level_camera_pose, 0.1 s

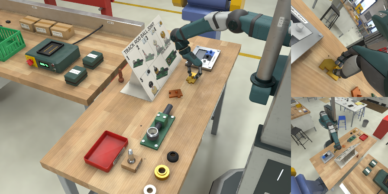R 222 931 1204, -7 99 -10, 84 1 -54, 15, tips 15 32 124, 24 62 125, 6 62 125. Base. Camera 961, -3 67 74, 100 4 0
R556733551493599490584501446015t500500500i500500500m500500500 B500500500

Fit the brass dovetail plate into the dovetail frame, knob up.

R555733551492599490584501446007t500504500i500495500m500495500
